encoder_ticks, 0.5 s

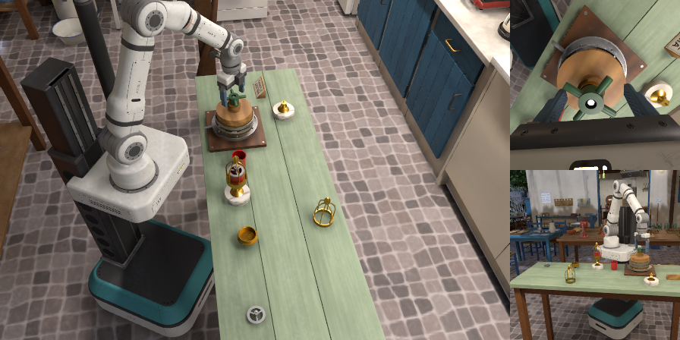R joints -66 18 116 0 46 -98, 242 415 166, 1 0 -100, 26 97 1, 90. Torso joints 499. Base. Camera 786 -715 1239, -24 59 -77, 92 38 1
1294,2250,3369,2043,2567,929,90,499,0,0,2048

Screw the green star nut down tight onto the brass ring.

1307,2242,3382,2046,2563,917,90,499,0,0,2048
